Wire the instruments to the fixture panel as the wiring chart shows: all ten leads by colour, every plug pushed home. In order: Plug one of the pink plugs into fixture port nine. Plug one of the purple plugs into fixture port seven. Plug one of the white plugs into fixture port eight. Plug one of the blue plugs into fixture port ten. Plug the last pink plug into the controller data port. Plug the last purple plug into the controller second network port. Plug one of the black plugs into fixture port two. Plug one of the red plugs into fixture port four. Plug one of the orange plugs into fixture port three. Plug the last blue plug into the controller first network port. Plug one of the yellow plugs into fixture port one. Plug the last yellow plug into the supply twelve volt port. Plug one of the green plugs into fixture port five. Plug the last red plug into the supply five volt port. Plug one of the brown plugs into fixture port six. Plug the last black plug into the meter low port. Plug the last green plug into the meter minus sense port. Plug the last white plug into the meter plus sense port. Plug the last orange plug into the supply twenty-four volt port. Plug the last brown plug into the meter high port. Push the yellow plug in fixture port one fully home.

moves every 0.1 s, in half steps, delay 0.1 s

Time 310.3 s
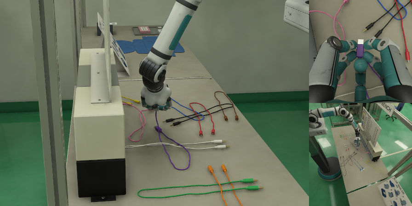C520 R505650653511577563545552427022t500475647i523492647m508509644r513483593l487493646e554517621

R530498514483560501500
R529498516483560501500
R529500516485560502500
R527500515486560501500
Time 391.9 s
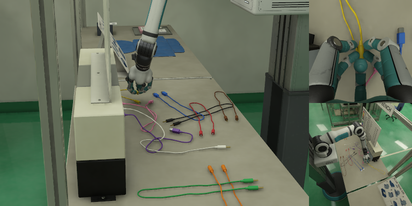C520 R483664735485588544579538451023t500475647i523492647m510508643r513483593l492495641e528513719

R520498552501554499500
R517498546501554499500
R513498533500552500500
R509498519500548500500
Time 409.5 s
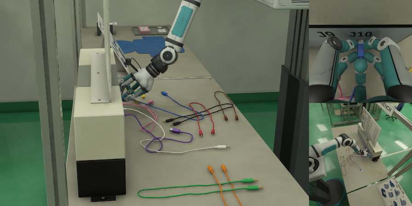C520 R469660705426567492547560565024t500475647i523492647m509511644r513483593l489496644e562530736

R494494500499500504500
R497496500
hold
hold
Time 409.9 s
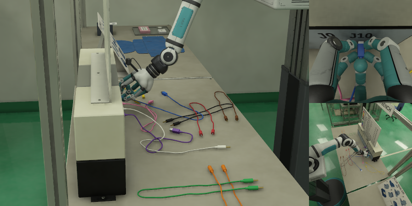C520 R468660705425566491546561565024t500475647i523492647m509511644r513483593l489496644e562531736

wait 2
Rm498498497l503502497
Rm504506500l493498500
hold
Rm505505500l494497500
Rm503504501l493497501
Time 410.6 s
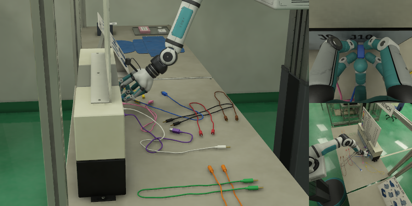C520 R468659705425565491546561564028t500475647i523492647m512516644r513483593l483494643e562531736

Rm500501502l497499502
Rl499500502
Rl501501502
Rm499499501
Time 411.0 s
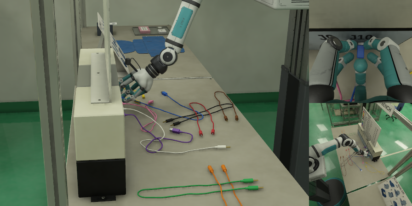C520 R468659705425565491546561564029t500475647i523492647m513517646r513483593l479493646e562531736

Rm499499501l501501501
hold
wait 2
R507498504
R514500505
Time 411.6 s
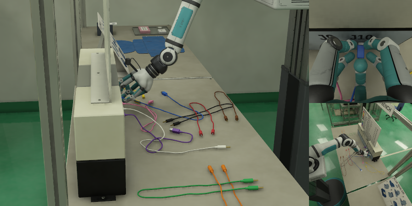C520 R468659705425565491546561564028t500475647i523492647m512517647r513483593l480494647e562531736

R517500505500498503500
R516500504
R509498503
hold
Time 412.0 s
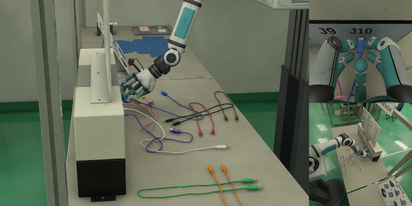C520 R471660705424564491544562565028t500475647i523492647m512516647r513483593l480494647e562530735

hold
Rm495493499l508503499
Rm494492498l509503498
Rm493492497l510503497
Rm493491495l511503495
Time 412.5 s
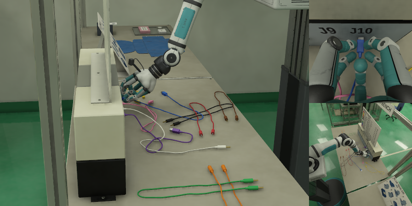C520 R471660705424564491544562565024t500475647i523492647m508511646r513483593l487496646e562530735

Rm493490494l511503495
Rm493490493l511504494
Rm492489492l511505493
hold
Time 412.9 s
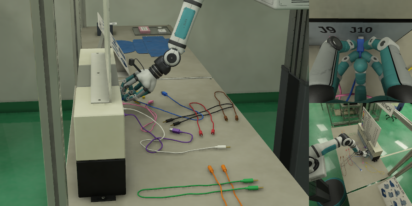C520 R471660705424565491545562565021t500475647i523492647m506507645r513483593l491496645e562530735

hold
R494494503
R489492503
R485490502
R482488499
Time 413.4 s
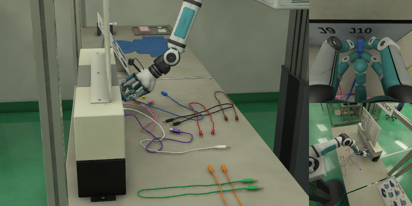C520 R470660706425565491545561565021t500475647i523492647m505508645r513483593l490497645e562530736

R483490501
Rm494487492
Rl514502492
hold
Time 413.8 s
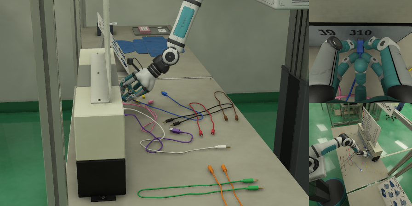C520 R470659706425565491545561565021t500475647i523492647m504509645r513483593l488498645e562530736

Rm495487492
R483490501
R479490499
R476490499
R477492501
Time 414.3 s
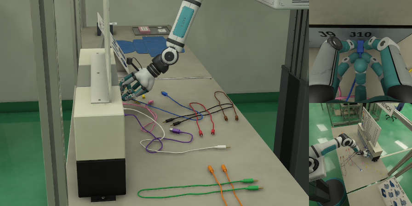C520 R469659705425566491545561565022t500475647i523492647m504510645r513483593l489498645e561530736

hold
R483492501
R487494502
R493496502
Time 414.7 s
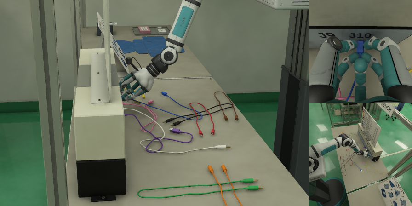C520 R469659706425566491545561565022t500475647i523492647m504510645r513483593l488499645e561530736

R493498502
hold
hold
R490494502m503504500l496499500
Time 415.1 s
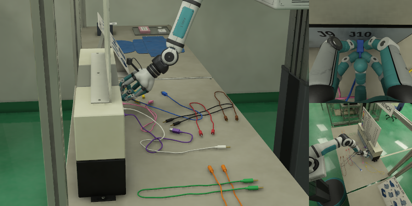C520 R469659706425565491545561565021t500475647i523492647m505508645r513483593l490497645e561531736

Rm504506500l493498500
hold
Rm506504500l494495500
Rm506504500l495494500
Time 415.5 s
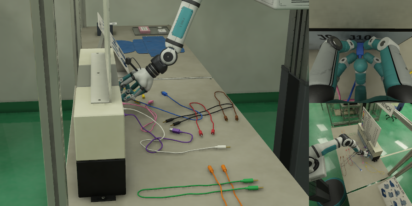C520 R467659706424565491545562565026t500475647i523492647m509514644r513483593l483495645e561531736

Rm505505500l494496500
Rm502503501l498499501
Rm500501502l500502502
Rm499499502l502502502
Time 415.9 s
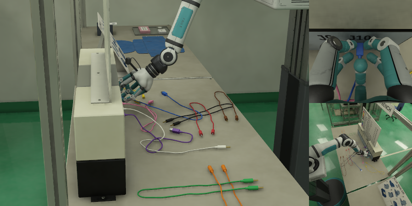C520 R468659706424564491544562565029t500475647i523492647m513518645r513483593l479492645e561531736

hold
hold
hold
R506492503
R511486502
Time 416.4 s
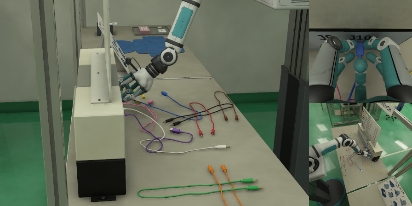C520 R468659706424565491545562565028t500475647i523492647m512517646r513483593l480494647e561530736

R521476503
R533468509499502499500
R544464517499508499500
R555466526501516499500
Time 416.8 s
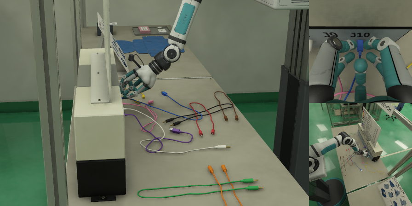C520 R472655706424565491545562564028t500475647i523492647m512517646r513483593l480494647e562524735

R562472539501528499500
R564478551501540499500
R563486561501550499500
R562490568500556500500
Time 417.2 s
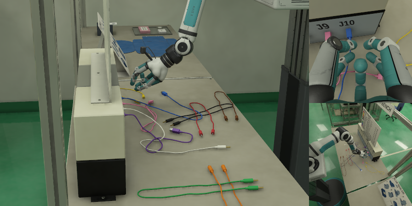C520 R486648716425566509560561552028t500475647i523492647m512516646r513483593l481494647e566512731

R562494571500560500500
R562492568501560499500
R560492564501560499500
R557492562500562500500
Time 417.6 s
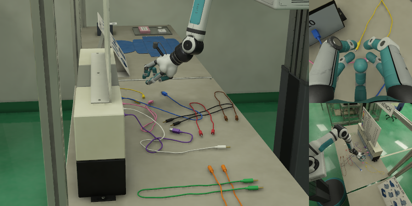C520 R498647730434566535575561526028t500475647i523492647m512516646r513483593l481494647e568510728

R552494559501562501500
R546494553501560499500
R543494548501560499500
R537492542501560499500
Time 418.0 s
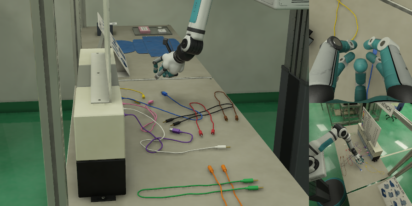C520 R509646743455566561579561491028t500475647i523492647m512516646r513483593l481494647e569510727

R533492538501560499500
R525492534500560500500
R521492528500560500500
R516494523500558500500
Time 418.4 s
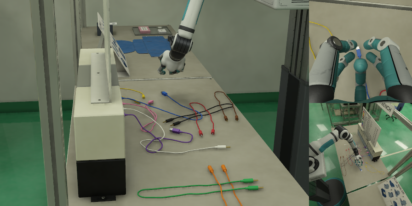C520 R517644752490566575565561455028t500475647i523492647m512516646r513483593l481494647e565514732

R513494518499552499500
R509494514499544499500
R506494508500532500500
R505496507500520500500
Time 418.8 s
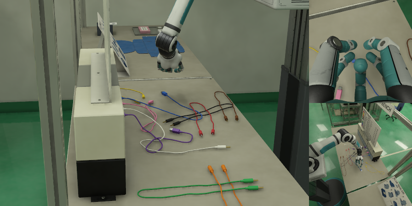C520 R520643755517566573545561435028t500475647i523492647m512516646r513483593l481494647e561518737

R504498504500510500500
hold
hold
hold
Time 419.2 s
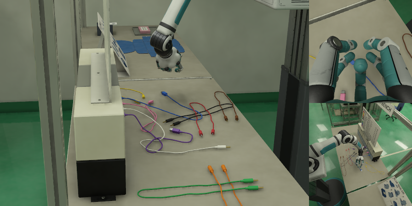C520 R521643755522566572540561432028t500475647i523492647m512516646r513483593l481494647e561519738

B506506500
B515516500
B525526500
R497500494501500499500 B533534500
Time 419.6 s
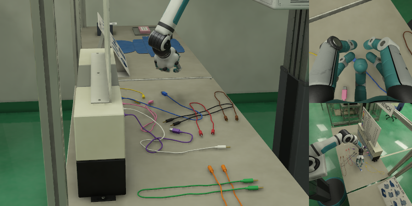C520 R516643749522566572540561432028t500475647i523492647m512516646r513483593l481494647e556520731

R497500497 B538540501
B540542501
B538541500
R504496504 B534536500
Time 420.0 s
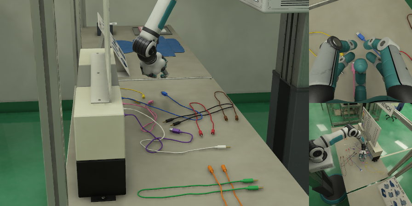C520 R501643728522565572541561432028t500475647i523492647m512516646r513483593l481494647e541520711

B527528500
B517518501
B507507500
hold
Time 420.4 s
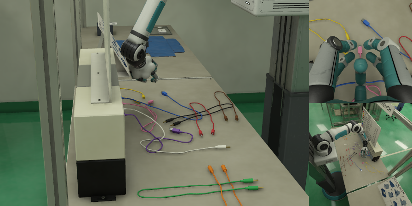C520 R494643719522565572541561432028t500475647i523492647m512516646r513483593l481494647e534519702

hold
hold
hold
hold
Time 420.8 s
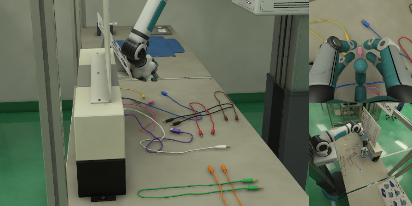C520 R494643719522565572541561432028t500475647i523492647m512516646r513483593l481494647e534520702

hold
hold
R502506504
R502520504
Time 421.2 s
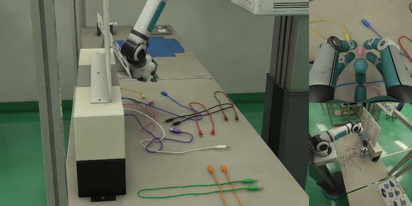C520 R494643719522566572541561432028t500475647i523492647m512516646r513483593l481494647e534520702

R500538503
R501554501
R503562503
R503560503
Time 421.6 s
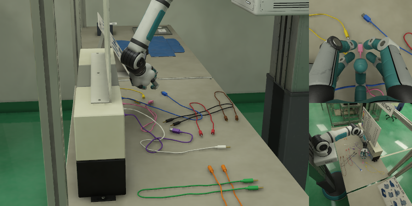C520 R494653719522565572541561432028t500475647i523492647m512516646r513483593l481494647e534528702

R503546503
R503528503
R501512501
hold
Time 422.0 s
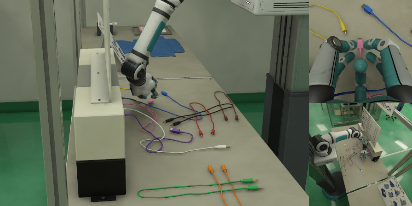C520 R494662720522565572541561432028t500475647i523492647m512516646r513483593l481494647e535539702

R500498503
hold
hold
hold
R505502507
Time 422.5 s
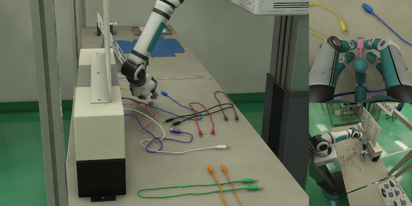C520 R494662720522565572541561432028t500475647i523492647m512516646r513483593l481494647e535539702

R508508515499498501500
R509516525499496501500
R510522528500496500500
R511530526
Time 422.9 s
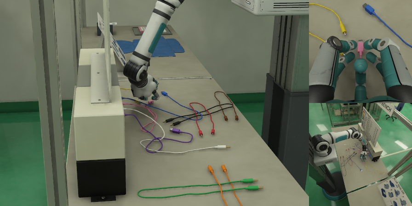C520 R495666724521566573542561433028t500475647i523492647m512516646r513483593l481494647e534540704

R509530522500498500500
R506526514
R505520507
R504514504
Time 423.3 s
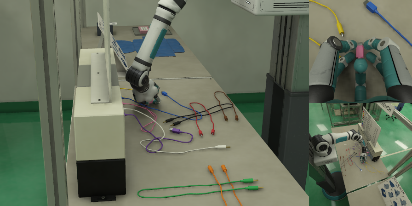C520 R496672727520565573543561433028t500475647i523492647m512516646r513483593l481493647e535545705

R501508501
Rm498502501l498502501
Rm496504502l495504502
Rm495507502l493506502
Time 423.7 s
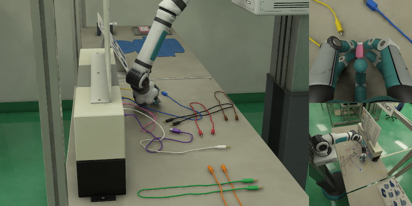C520 R496672726520566573543561433028t500475647i523492647m514514646r513483593l483492646e535546705

Rm493509502l491508502
Rm493510502l490509502
Rm494511502l490509502
hold
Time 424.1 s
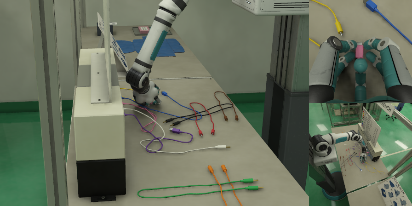C520 R496672727520565573543561433028t500475647i523492647m512515647r513483593l481493647e535546705

Rm499499500l501501500
Rm493491496l510504496
hold
Rm494495498l507504498
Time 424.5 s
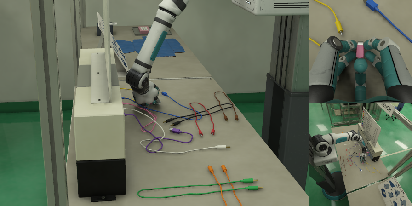C520 R496673727520565573543561433024t500475647i523492647m510510645r513483593l487493645e535547705

Rm496499500l502504500
Rm495499499
Rm495498499l502505499
hold
hold
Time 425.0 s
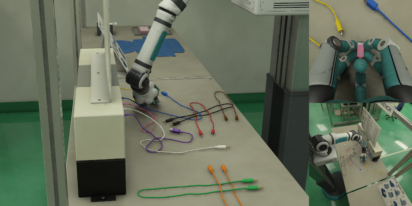C520 R496673726520566573543561433024t500475647i523492647m510509646r513483593l487493646e535546705

hold
Rm491492496l508505497
Rm489490492l513507492
Rm489490491l513507491
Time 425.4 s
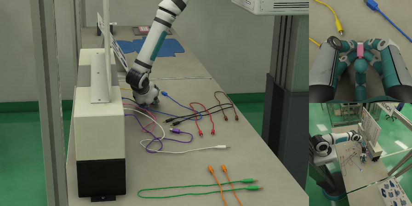C520 R496673726520566573543561433023t500475647i523492647m510508647r513483593l488493646e535546705

hold
Rm489492492
hold
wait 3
R502492504
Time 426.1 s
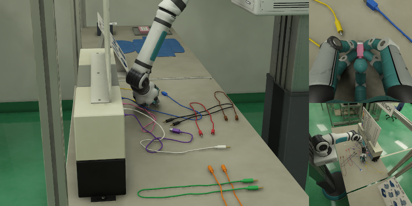C520 R496673727520566573543561433023t500475647i523492647m510508646r513483593l488492645e535546705

R503484506
R503476508
R503468508
R505464510
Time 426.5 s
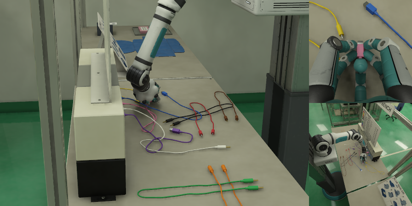C520 R497669728520566573543561433023t500475647i523492647m510508646r513483593l488493645e534543705

R503464511
R503472508
R502482504
R502492504
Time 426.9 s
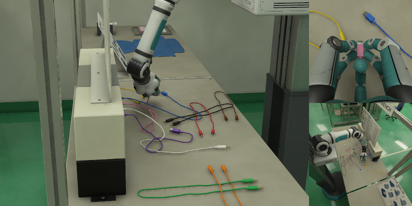C520 R497663729520566573543561433023t500475647i523492647m510508646r513483593l488493645e533534706

hold
hold
hold
R505496510500494500500
R508492518500484500500
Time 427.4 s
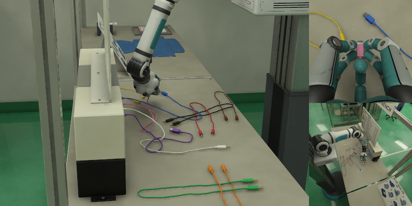C520 R497662730520566573543561433023t500475647i523492647m510508646r513483593l488493645e532533706

R511488532500472500500
R513486545500462500500
R515484555500454500500
R512482558500446500500
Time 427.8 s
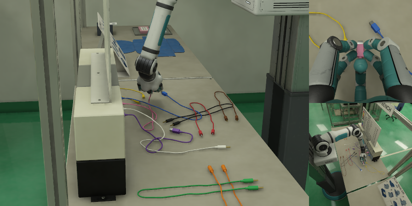C520 R498660737502566576558561445023t500475647i523492647m510508646r513483593l488493645e532523706

R508482556499444501500
R505482551499444501500
R500486544500448500500
R499488537500456500500
